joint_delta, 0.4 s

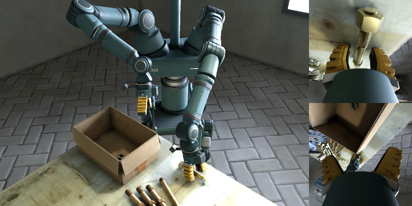R joints 43 53 51 124 72 -52 1, 527 -170 208, 37 1 -93, -91 17 -37, 87. L joints -8 92 3 47 127 -46 91, 703 25 18, 21 19 -96, -71 70 -2, 47. Torso joints 58. Camera 1517 -141 933, -82 1 -57, 3 100 -3

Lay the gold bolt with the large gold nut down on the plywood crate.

R500500500500499500500501 L486436499581494502528498
